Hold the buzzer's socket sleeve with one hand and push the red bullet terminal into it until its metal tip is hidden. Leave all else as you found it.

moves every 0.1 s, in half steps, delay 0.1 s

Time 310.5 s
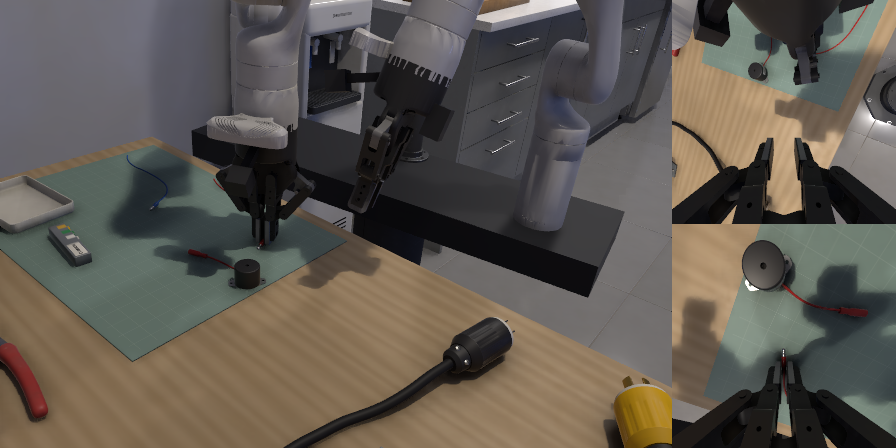C529 R484600422500600500403500524004e468508498 L514577407469593480533530589023e580461475

R478484507502482499500
R463476511506470498500
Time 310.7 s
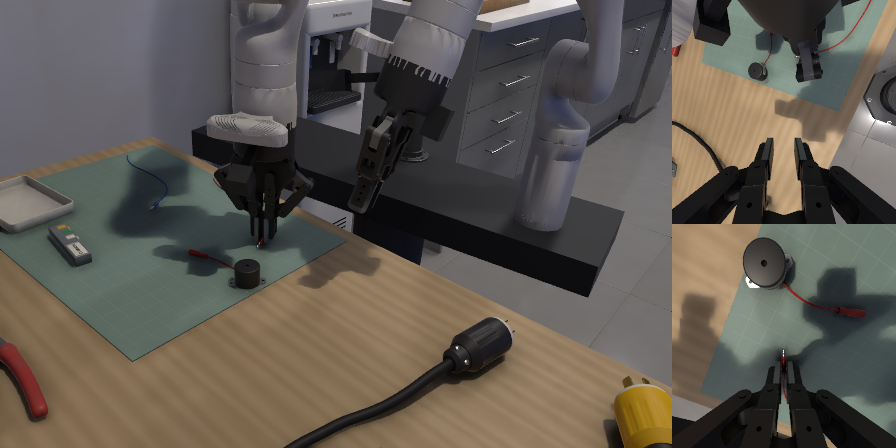C529 R482598423500600501402500518004e466507499 L514577407469593480533530589024e580461475

R448480515509458498500e455512494
R444486519510450500500e445518492
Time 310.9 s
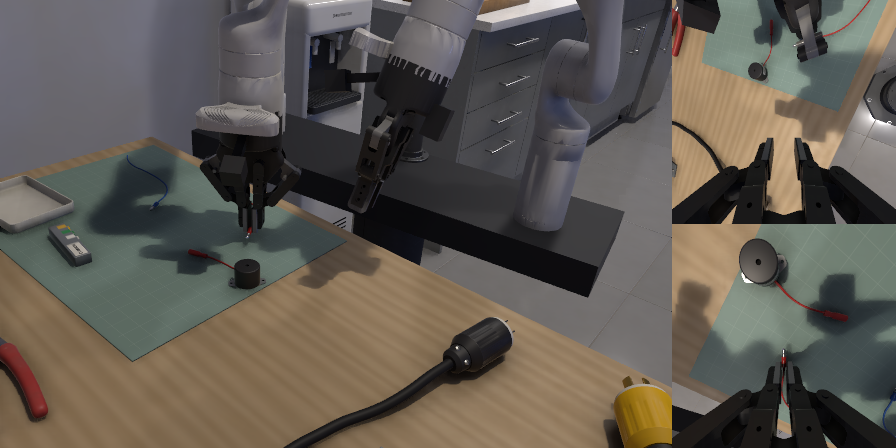C529 R477595425500600504400500502004e462507498 L514577407469593480533530589023e580461475

R439492519509446508500e462508499
R441492518506444518500e486488508
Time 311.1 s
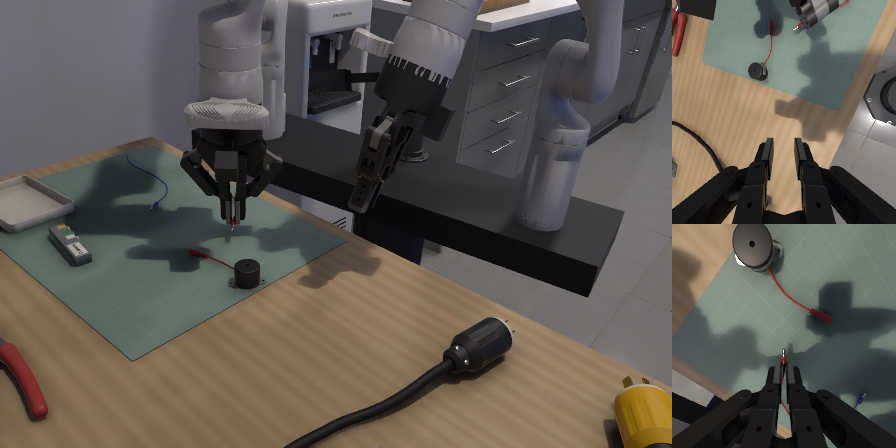C529 R470595427497600507402498481004e457508498 L514577407469593480533530589023e580461475

R448492518501446527500 L494502495
R451494515491452535500 L482504486502500496500
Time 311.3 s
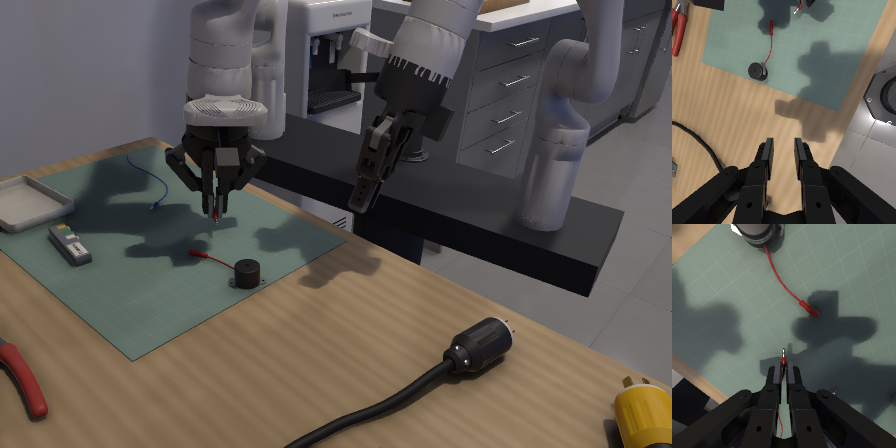C529 R463594429486599506408489461004e457505500 L513577406469593480533531589023e580461475

R463498514487458538500 L471506482505500494500
R476500511480468543500 L456508479507500489500
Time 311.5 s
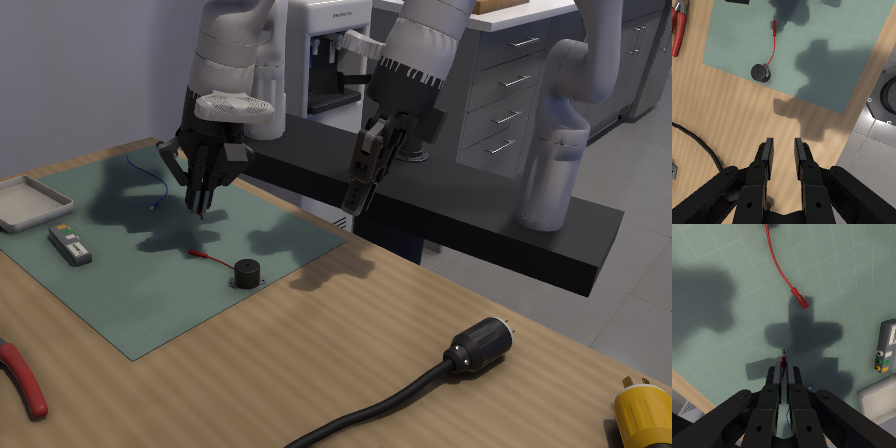C529 R459594430472596498418475448004e459497505 L510578405471594482534528590023e576463472

R488500507476478544500 L445510472509500488500
R494500505473484544500 L437512478507500487500
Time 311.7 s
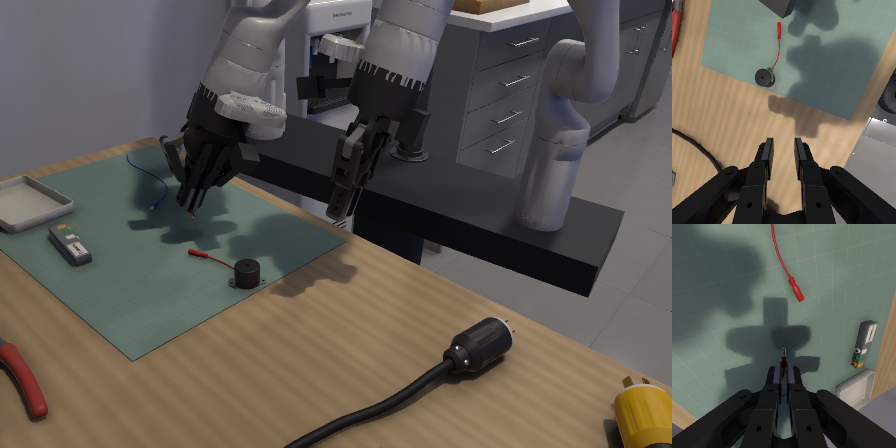C529 R457594431458590487429458444004e465492509 L504579402475596485535524591023e569467468

R498502504471488541500e601472533 L438512485507498487500e424546473
R504504505471492541500e627486530 L432512494509500488500
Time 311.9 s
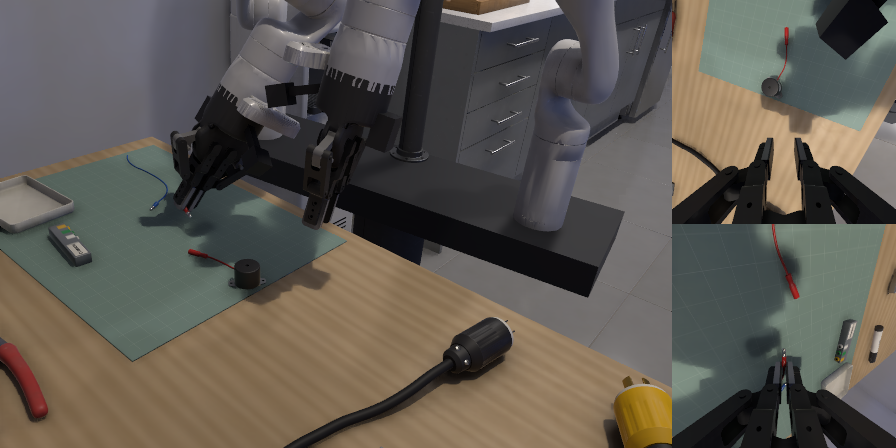C529 R457594431446581476439443446004e475488513 L497580400480597487536519591023e561472465

R505500504471494538500e638506527 L430516498509500485500
R505500504473494537500e638522524 L423518509511500484500
